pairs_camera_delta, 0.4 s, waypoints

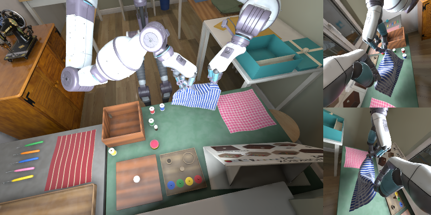R 100 -97 657, 8 57 82, 89 33 -31, 0, tips 20 49 151, 25 67 153, 9 56 78. L 239 -123 661, 8 56 82, 71 -61 35, 0, tips 13 -64 146, 28 -52 148, 8 -56 79. Base. Camera 745, -7 -56 -83

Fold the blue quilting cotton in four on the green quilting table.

R: position x=-12 y=-63 z=+12 rotation rx=+0.2 ry=-0.1 rz=+0.3 thumb thumb_x=+4 thumb_y=+19 thumb_z=-7 index index_x=+3 index_y=-18 index_z=-8 middle middle_x=+0 middle_y=+0 middle_z=+0 | L: position x=-10 y=-63 z=+11 rotation rx=+0.3 ry=-0.6 rz=-0.2 thumb thumb_x=+11 thumb_y=-7 thumb_z=-3 index index_x=+1 index_y=+5 index_z=-3 middle middle_x=+0 middle_y=+1 middle_z=+1 | base forward=+0 left=+0 turn_left=+0.0
